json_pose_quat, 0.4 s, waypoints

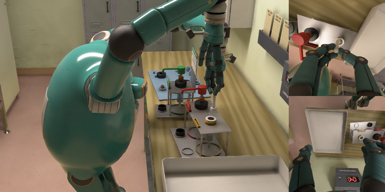R 342 -352 449, 0 0 -100, 0 100 0, 126, tips 0 -75 146, 12 74 147, -12 74 147. L 435 -127 272, 0 -1 -100, 23 -97 1, 0, tips 0 9 145, 12 -11 147, -12 -4 145. Base. Camera 1 -1374 868, 12 89 -43, 99 -13 0
{"right": {"position": [0.342, -0.352, 0.449], "rotation": [0.000, 0.000, -1.000, 0.001], "gripper": 0.126, "thumb": [0.000, -0.075, 0.146], "index": [0.012, 0.074, 0.147], "middle": [-0.012, 0.074, 0.147]}, "left": {"position": [0.435, -0.127, 0.272], "rotation": [0.004, 0.993, 0.118, -0.001], "gripper": 0.000, "thumb": [0.000, 0.009, 0.145], "index": [0.012, -0.011, 0.147], "middle": [-0.012, -0.004, 0.145]}, "base": [0.000, 0.000, 0.000]}

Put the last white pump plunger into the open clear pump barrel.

{"right": {"position": [0.342, -0.352, 0.450]}, "left": {"position": [0.425, -0.148, 0.262], "rotation": [0.007, 0.993, 0.117, -0.001], "thumb": [0.000, 0.004, 0.143], "index": [0.012, -0.002, 0.143]}}
